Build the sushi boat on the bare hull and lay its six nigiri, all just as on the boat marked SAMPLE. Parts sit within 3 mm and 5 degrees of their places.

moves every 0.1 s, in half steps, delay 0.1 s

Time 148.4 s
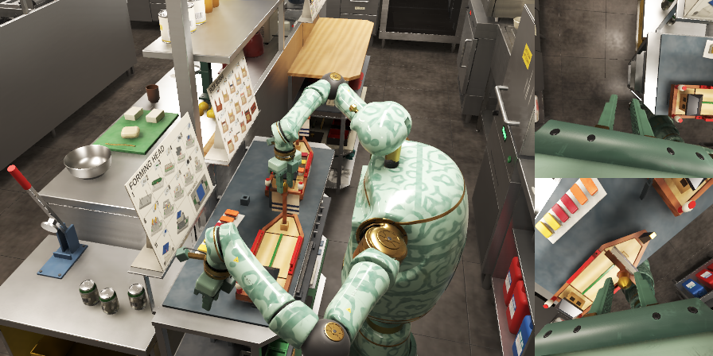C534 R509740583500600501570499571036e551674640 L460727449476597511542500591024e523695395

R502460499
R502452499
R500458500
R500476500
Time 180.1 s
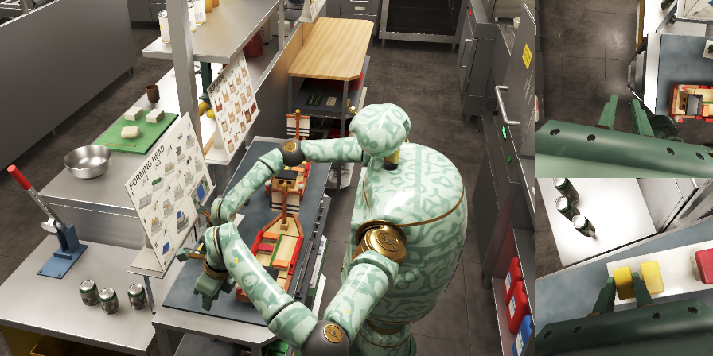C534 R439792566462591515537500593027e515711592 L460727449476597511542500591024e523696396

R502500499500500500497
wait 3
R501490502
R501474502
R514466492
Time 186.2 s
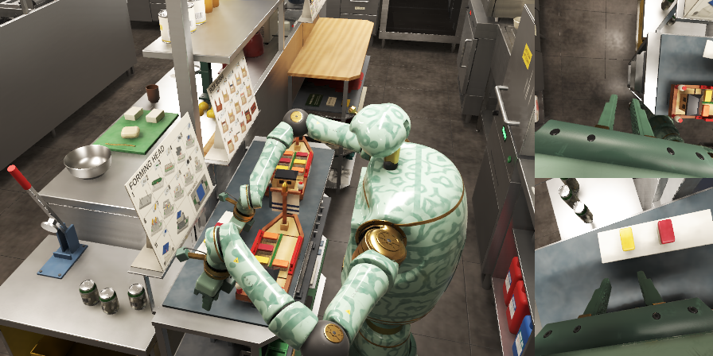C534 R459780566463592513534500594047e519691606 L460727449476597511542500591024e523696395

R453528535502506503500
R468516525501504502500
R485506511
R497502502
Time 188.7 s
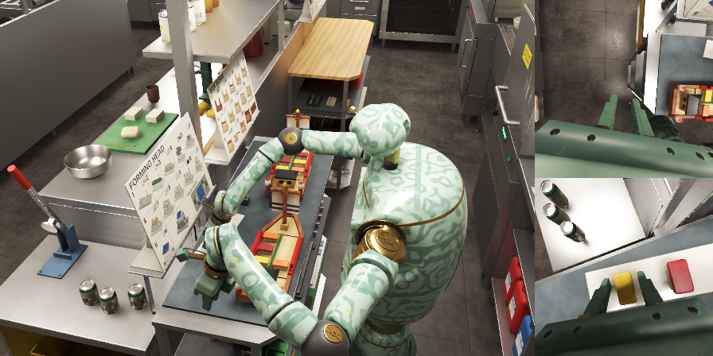C534 R441792576462591516539500592047e515701594 L460727449476597511542500591024e523696395

hold
R500498500500500500497
R500498500500500500496
hold
R501500502500500500497
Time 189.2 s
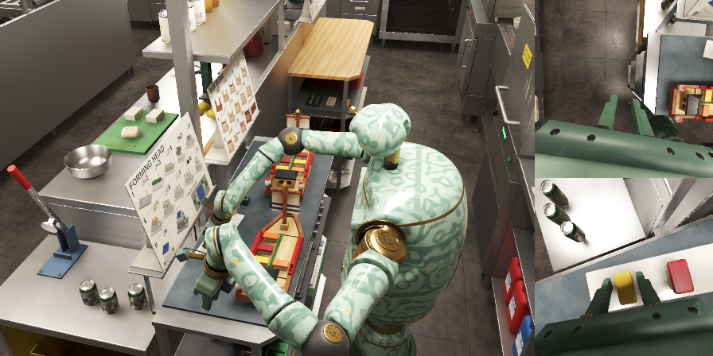C534 R441792576462591516539500592043e515701594 L460727449476597511542500591024e523696395

hold
R502500499500500500497
R502498499
R502498499500500500497
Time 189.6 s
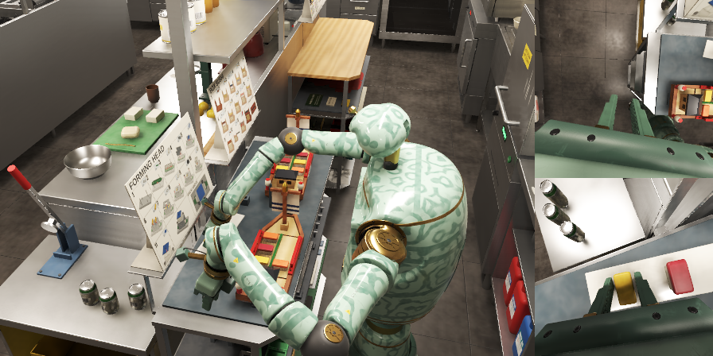C534 R441792577463591516539500592037e515701594 L460727449476597511542500591024e523696395

hold
R501500502500500500497
hold
R500498500500500500497
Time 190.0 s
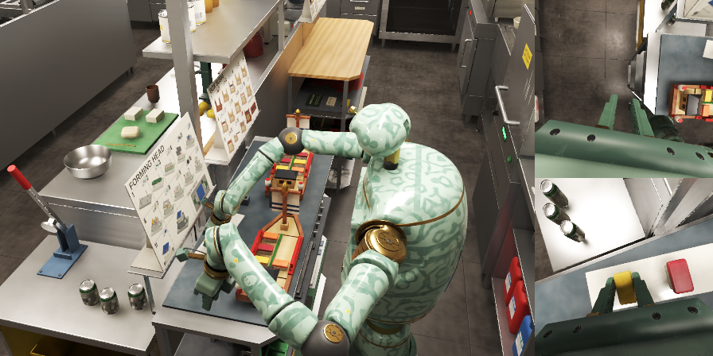C534 R441792577463591516539500592031e515701594 L460727449476597511542500591024e523696395

hold
R502500499500500500497
hold
hold
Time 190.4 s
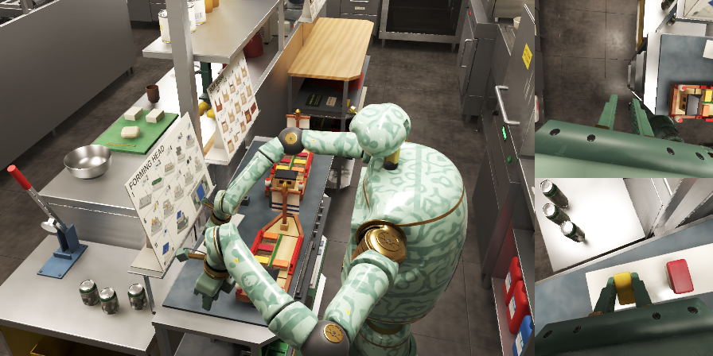C534 R441792577463591516539500592026e515701594 L460727449476597511542500591024e523696395

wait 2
R500494500
R500478500
R511460499e506474522
R534448490499498503500e513454539
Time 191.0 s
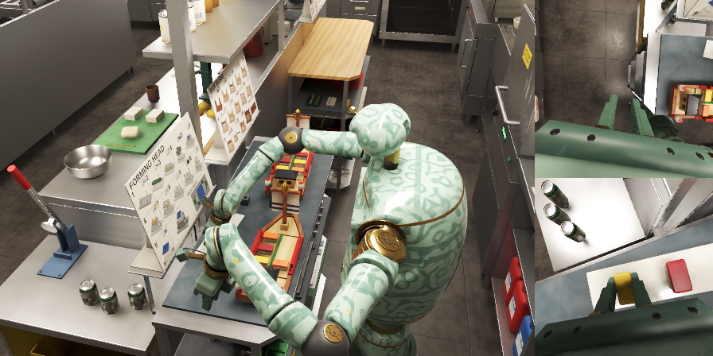C534 R441790577463591516539500592026e515700595 L460727449476597511542500591024e523696395

R560444480501498506500e518448549
R583442472502496508500e526456563
R596440467501494511500e529464564
R597438464502494515500e528452542
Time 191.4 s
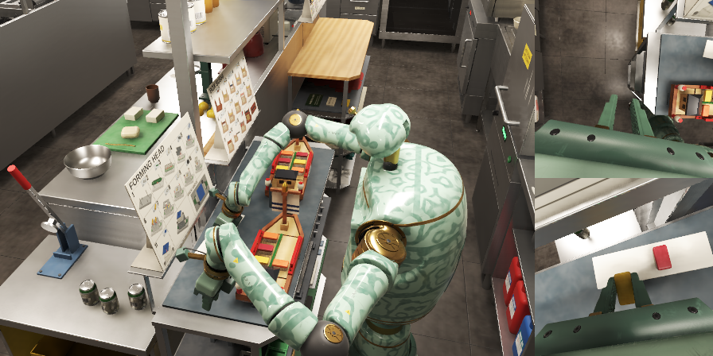C534 R453779573459590516537500593026e519690606 L460727449476597511542500591024e523696395

R599440460502494515500
R600442458503494514500
R604448456505492513500
R602456452504490511500
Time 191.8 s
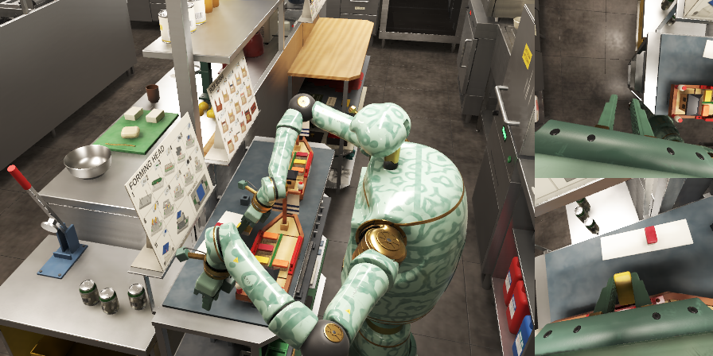C534 R474765564448584515532503595026e524678611 L460727449476597511542500591024e523696395

R596478451501492502500
R579516458500494484500
R567546467498496471500
R564558475497498470500
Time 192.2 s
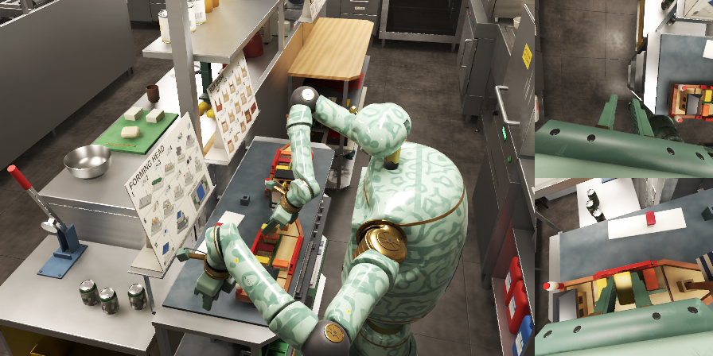C534 R495763553449585512526502597026e524672603 L460727449476597511542500591024e523696395

R553552484497500479500
R535544489498500488500
R518532495
R506518499
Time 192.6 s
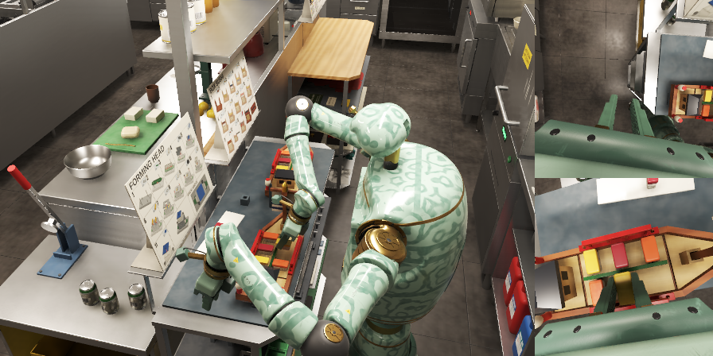C534 R505773550460591510526500597026e520679600 L460727449476597511542500591024e523696395

hold
hold
hold
R500502500
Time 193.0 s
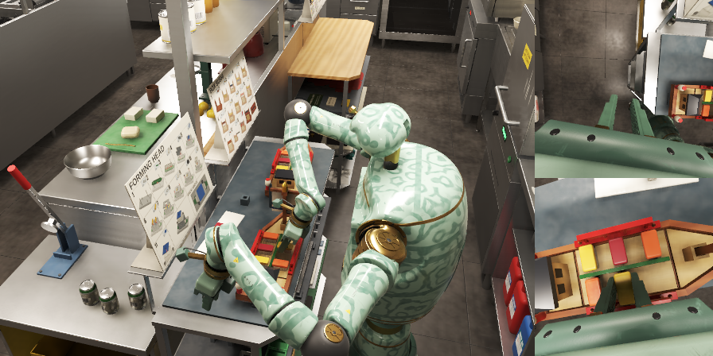C534 R505775550460591510525500597026e520679600 L460727449476597511542500591024e523696395

R500508500
R500510500502500499500
R500508500
R500508500
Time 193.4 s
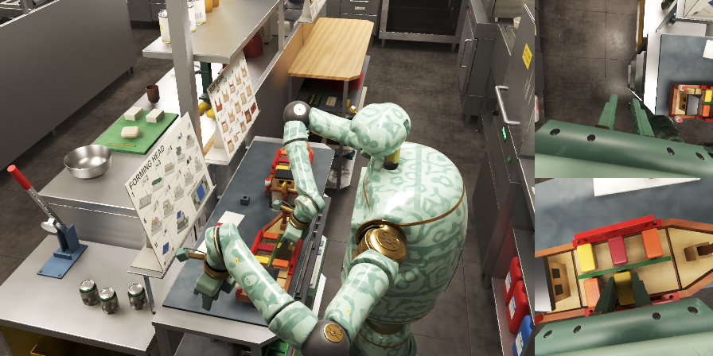C534 R505777550461591511525500597026e520681600 L460727449476597511542500591024e523696395

R500508500
R501508502
R501508502
R502510499
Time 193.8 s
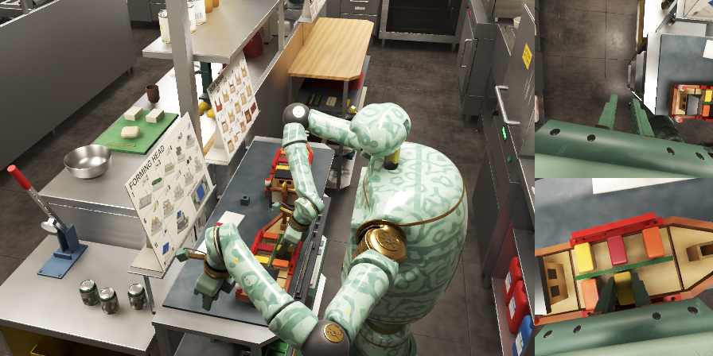C534 R504779550461591511526499597026e519683599 L460727449476597511542500591024e523696395

R502510499
R500506500
R500502500
hold
